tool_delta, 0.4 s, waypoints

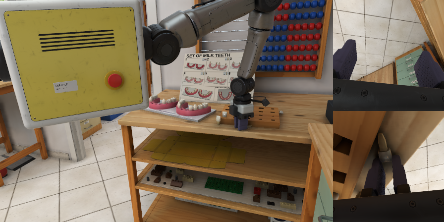R 286 402 926, 0 100 0, 27 0 -96, 16. L -403 55 1046, 0 100 0, 93 0 36, 94. Base. Camera 1196, -2 32 95, 100 6 0

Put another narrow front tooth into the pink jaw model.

R504498461500500498493 B500500500
